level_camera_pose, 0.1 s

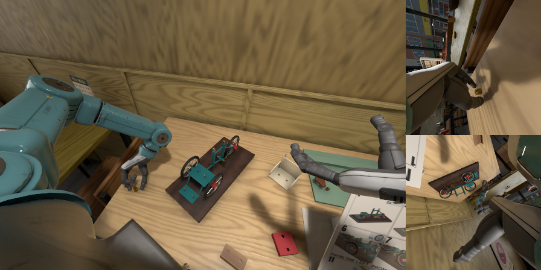R 233 214 208, -1 3 100, -81 59 -3, 96, tips 15 -16 121, 21 110 122, 4 110 123. L -245 568 301, 3 82 -58, 100 0 4, 16, tips 15 -25 124, 15 -69 125, 6 -43 75. Base. Head 36 45. Camera 583, 0 70 71, 100 0 0
R558553302499503600419559497096t500500500i500500500m500500500 L439642325503582442600500504016t500500500i500500500m500500500 B500500500 E500500

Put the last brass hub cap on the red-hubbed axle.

R558553302499503600419559497095t500500501 L439642325503582443600500504013t500496500i500503500
